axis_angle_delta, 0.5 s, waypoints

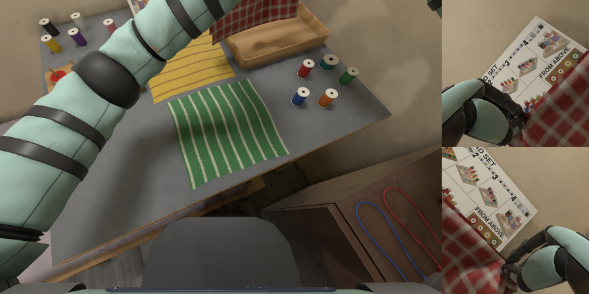R 756 -179 178, 39 17 -91, 83 37 42, 0, tips 15 41 101, 18 51 106, 1 42 104. L 680 -4 180, 39 17 -91, -83 -36 -43, 0, tips 12 -42 100, 19 -48 106, 4 -47 104. Base. Head 0 50. Camera 225 -1 388, 37 0 -93, 0 -100 0

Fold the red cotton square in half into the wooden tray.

right position: 0.0 -0.1 -0.1; thumb: 0.3 2.7 -1.8; index: -0.1 -2.8 -1.4; middle: 0.3 -0.9 -0.6
left position: 0.0 0.0 -0.2; rotation: 0.68 -0.43 0.59 0.2; thumb: 0.5 -2.3 -1.5; index: -0.3 2.8 -1.6; middle: 0.0 0.9 -0.4
base: 0.0 0.0 0.0
